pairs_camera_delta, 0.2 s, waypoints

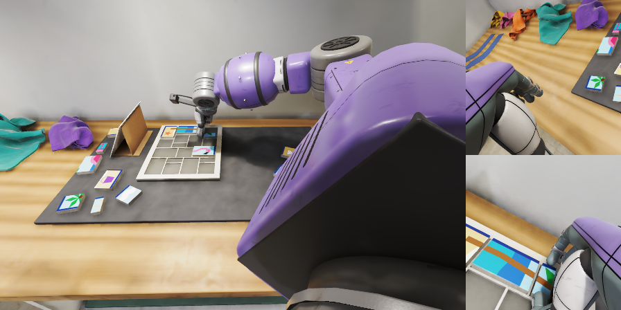R -114 -88 696, -17 74 65, -2 -66 75, 24, tips 17 20 106, 16 74 107, 6 44 64, -10 42 57. L -305 73 222, 0 77 64, 87 32 -38, 96, tips 15 12 123, 21 -106 124, 4 -106 125, -13 -107 122. Base. Head -61 40. Camera 404, 0 -77 -64

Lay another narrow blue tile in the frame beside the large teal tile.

R: position x=+0 y=+0 z=+0 rotation rx=+0.0 ry=-0.2 rz=+0.2 grip=+3 thumb thumb_x=-1 thumb_y=-3 thumb_z=+0 index index_x=-1 index_y=+2 index_z=+0 middle middle_x=+0 middle_y=+0 middle_z=+1 ring ring_x=+0 ring_y=-1 ring_z=+1 | L: position x=-1 y=+0 z=+0 | base forward=+0 left=+0 turn_left=+0.0
